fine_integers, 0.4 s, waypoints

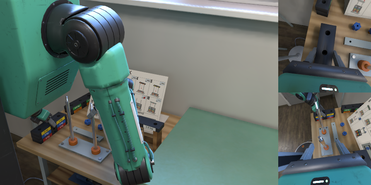R 405 30 240, 2 65 -76, 100 -1 1, 76. L 428 360 58, 50 0 -86, -1 -100 0, 56. Base. Camera -443 -647 920, 77 42 -48, 48 -88 -1
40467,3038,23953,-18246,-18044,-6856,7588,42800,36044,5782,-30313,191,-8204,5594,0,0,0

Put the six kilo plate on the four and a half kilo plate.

40418,3015,23855,-18184,-18075,-6892,7588,42905,36121,6597,-30046,346,-8036,4596,0,2,-1
